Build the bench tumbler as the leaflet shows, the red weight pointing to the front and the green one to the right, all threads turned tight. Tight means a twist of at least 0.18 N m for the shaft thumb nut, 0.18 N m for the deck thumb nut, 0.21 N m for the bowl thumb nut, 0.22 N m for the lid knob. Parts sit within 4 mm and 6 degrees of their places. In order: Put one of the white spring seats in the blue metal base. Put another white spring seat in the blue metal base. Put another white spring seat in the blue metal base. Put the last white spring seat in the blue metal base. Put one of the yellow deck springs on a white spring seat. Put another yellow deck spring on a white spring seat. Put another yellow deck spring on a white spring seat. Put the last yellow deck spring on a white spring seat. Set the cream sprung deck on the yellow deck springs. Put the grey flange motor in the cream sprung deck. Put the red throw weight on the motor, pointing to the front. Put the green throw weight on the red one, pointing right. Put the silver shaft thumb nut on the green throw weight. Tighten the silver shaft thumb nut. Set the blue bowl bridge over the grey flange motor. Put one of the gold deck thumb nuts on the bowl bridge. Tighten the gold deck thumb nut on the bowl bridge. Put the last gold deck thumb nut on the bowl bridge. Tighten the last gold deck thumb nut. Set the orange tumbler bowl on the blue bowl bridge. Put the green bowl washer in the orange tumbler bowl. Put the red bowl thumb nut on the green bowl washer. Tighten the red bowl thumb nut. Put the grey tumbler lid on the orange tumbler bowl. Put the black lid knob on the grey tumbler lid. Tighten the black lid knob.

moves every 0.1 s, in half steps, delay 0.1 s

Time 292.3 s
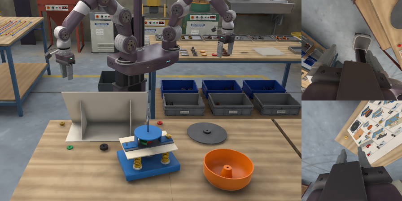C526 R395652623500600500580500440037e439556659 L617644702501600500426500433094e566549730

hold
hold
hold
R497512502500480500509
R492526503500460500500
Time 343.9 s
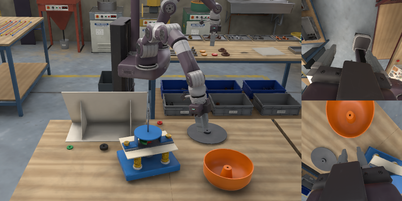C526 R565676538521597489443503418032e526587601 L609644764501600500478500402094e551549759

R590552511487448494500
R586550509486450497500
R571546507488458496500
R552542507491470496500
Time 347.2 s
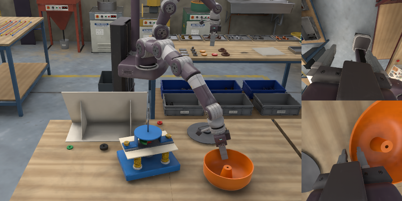C526 R590713541530595490491492401028e541625597 L609644764501600500478500402094e551549759

hold
R498496501497500499500
hold
R497492502
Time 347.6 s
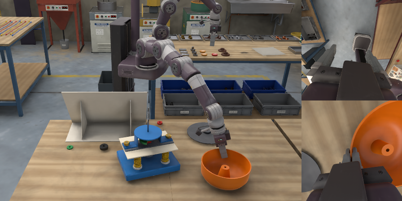C526 R590713541530595491491493401009e541625597 L609644764501600500478500402094e551549759

R494474502497502499500
R488452500497506499500
R474432504498512501500
R463416505497518502500
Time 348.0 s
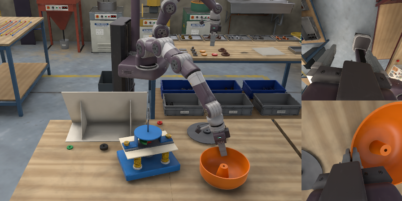C526 R589708541530595490489493401010e540619598 L609644764501600500478500402094e551549759

R456410505497520502500
R452414507498522501500
R452418507498522501500
R454418506498522501500
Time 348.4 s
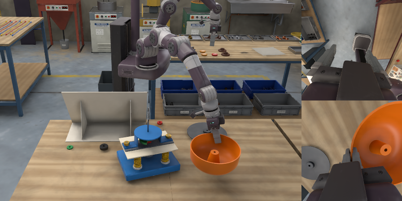C526 R580691542528595485473493404010e535598601 L609644764501600500478500402094e551549759

R453416504497522499500
R451416505497522499500
R452416507498522501500
R452416507498522501500
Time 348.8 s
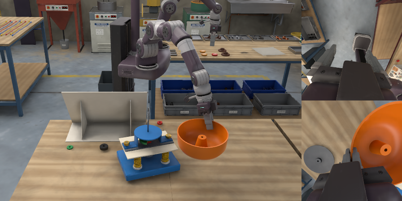C526 R570674543525595480456493410010e528582606 L609644764501600500478500402094e551549759

R451416505498522501500
R452416507498522501500
R451416505497524502500
R451416505498524504500
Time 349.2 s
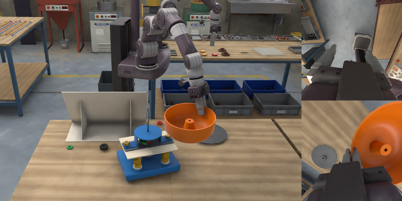C526 R559657544522595477441494420010e521570613 L609644764501600500478500402094e551549759

R449416506498522501500
R448420507498524501500
R439432508498530501500
R432444508497534502500
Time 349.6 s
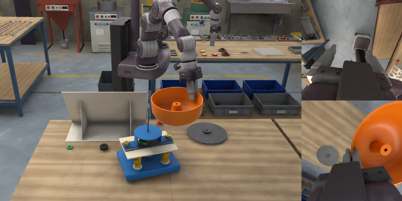C526 R548640545516595473426494433010e515561621 L609644764501600500478500402094e551549759

R423458509498536504500
R418472512499538503500
R431488511499534503500
R449498509498524504500
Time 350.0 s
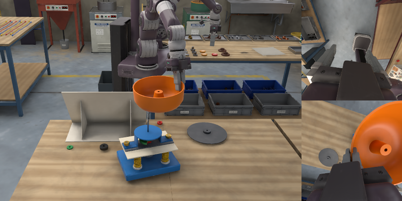C526 R532631547509595470410494456010e509555627 L609644764501600500478500402094e551549759

R470504505498514504500
R485504502
R493504504499502503500
R493500504
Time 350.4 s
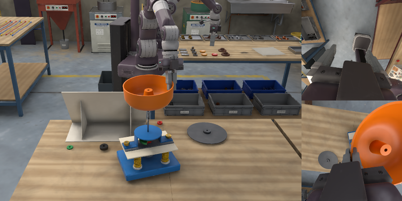C526 R525633548504595468406494467010e507555629 L609644764501600500478500402094e551549759

hold
R498496504498500504500
hold
hold
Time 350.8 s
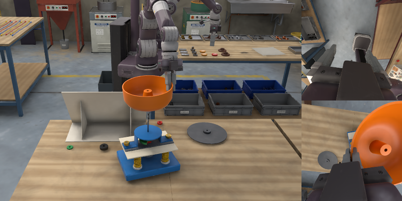C526 R525633548504595468406493468010e507555629 L609644764501600500478500402094e551549759

R497494502
hold
R498496501
R500504493498500508500
R501512487496498512500
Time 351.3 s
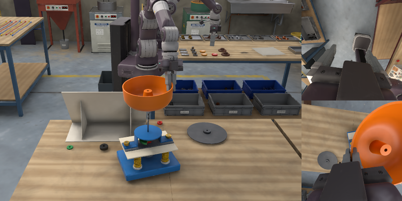C526 R525634547504595468406493468010e507555628 L609644764501600500478500402094e551549759

R501516490
R499516498
R496512505
R496506505
